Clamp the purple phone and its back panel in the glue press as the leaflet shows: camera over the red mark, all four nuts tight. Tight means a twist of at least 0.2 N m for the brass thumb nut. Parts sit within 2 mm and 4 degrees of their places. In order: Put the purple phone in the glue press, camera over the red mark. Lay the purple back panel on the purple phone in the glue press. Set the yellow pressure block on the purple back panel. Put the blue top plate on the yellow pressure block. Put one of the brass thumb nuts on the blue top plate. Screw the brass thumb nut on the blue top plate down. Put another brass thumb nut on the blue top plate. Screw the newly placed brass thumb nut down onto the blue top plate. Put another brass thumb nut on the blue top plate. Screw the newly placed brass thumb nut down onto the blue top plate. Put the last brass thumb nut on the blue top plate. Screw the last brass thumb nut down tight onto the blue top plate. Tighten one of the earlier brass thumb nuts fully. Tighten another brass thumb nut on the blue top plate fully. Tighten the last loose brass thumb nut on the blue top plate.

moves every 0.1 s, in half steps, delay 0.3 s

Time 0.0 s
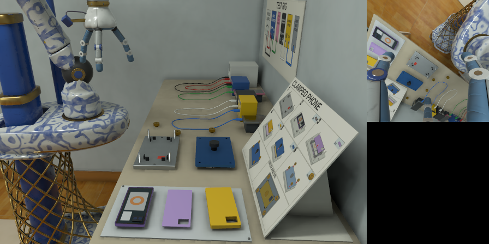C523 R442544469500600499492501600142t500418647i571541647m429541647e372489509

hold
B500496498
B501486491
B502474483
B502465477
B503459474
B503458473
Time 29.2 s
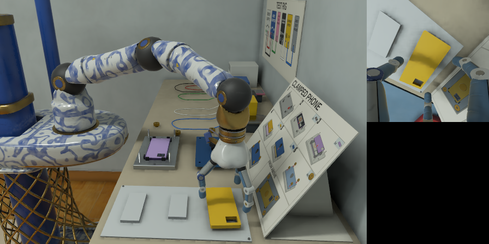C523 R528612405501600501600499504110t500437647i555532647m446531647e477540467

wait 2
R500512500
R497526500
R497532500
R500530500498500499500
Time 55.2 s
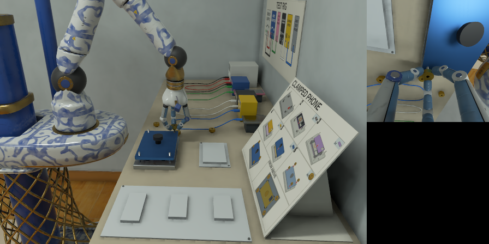C523 R491609503497599512407493536021t500482645i516509646m484509646e438489500

Rt500502499i497499499m503498499
R500502500t500501500i499500500m501500500
Rt500499500i501501500m499500500
Rt500498500i501501500m498501500
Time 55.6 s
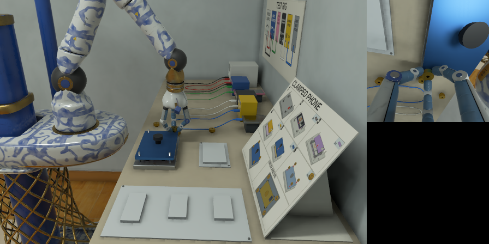C523 R491611502497599512407493536021t500481645i517509646m484509646e439489500

Rt500498500i502501500m497501500
Rt500498500i502501500
Rm498501500
Rt500498500i501501500m498501500
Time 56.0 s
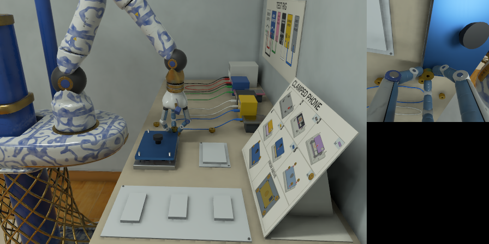C523 R491611502497599512407493536026t500479646i519510646m482510646e439489500

R499500502496502499500t500498500i501502500m498502500
R498502503486504495500i501502500
R498502503482504494500t500498501
R499500502488504496500i501501501
R500498500494502498500
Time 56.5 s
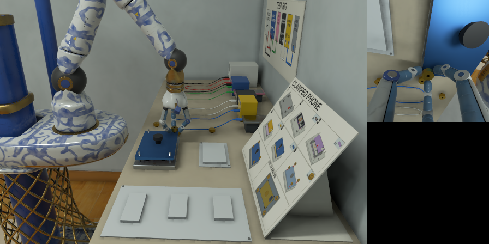C523 R491611503498600509407495538031t500477646i520511646m479512646e438489502

hold
hold
hold
R500500500
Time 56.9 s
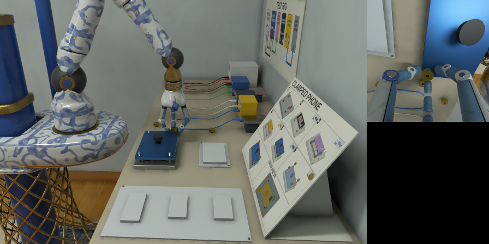C523 R491611503501600501408500540034t500475647i521513647m479512646e437488504

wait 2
R500500500500486500500t500505500i495497500m503498501
R500500500500472500500t500511500i490494500m508495501
R500500500500480500500t500511500i493496500m510494501
R500500500500502500500t500503499i496497498m504498498
R499500502500548500500t500505496i493495495m504498496
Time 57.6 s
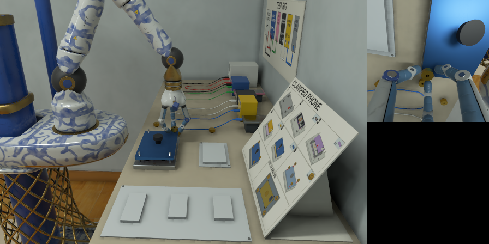C523 R491611503501600501405500533030t500478647i519511647m480512647e437488503

R499500502500594500500t500508494i489493492m507496493
R500500500499612502500t500507496i490495494m505496496
R500498500499616502500i490496495
R500496500500618500500t500507497
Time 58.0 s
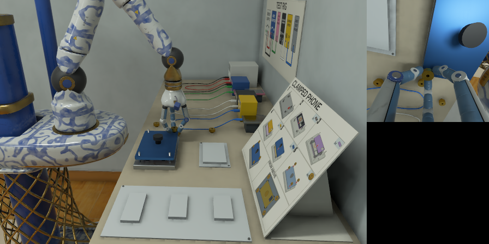C523 R491612503501600501414500551021t500481647i517508647m485509646e437489505

R500498500500618500500
R500498500502618501500m506495497
R500496500502616501500
R500496500500616500500e498504529
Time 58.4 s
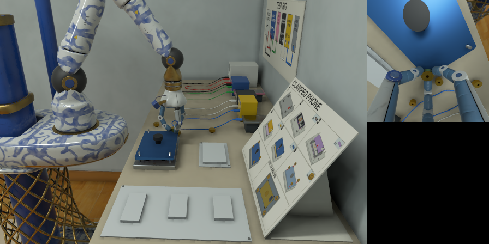C523 R491612503501600501486499599021t500481646i516509646m485509645e437489509

R500498500499618502500
R498498499502616501500
R498498499500616500500
R498496499500618500500
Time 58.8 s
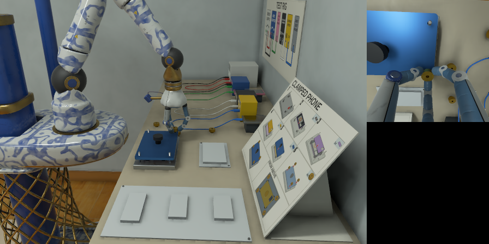C523 R491612503501600501568499573021t500481646i516509646m484509645e437490514

R500496500500616500500e498510536
R500498497502616501500
R498498499500616500500
R498496499500616500500e499516544
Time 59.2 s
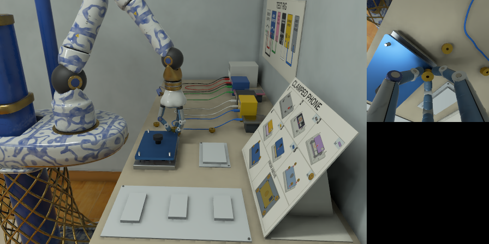C523 R491612503501600501600499492021t500482646i516509646m484510645e437492521

R498496499500616500500
R500496500500616500500i490496495m505494497
R501496498500618500500
R500496497500618500500e501530551
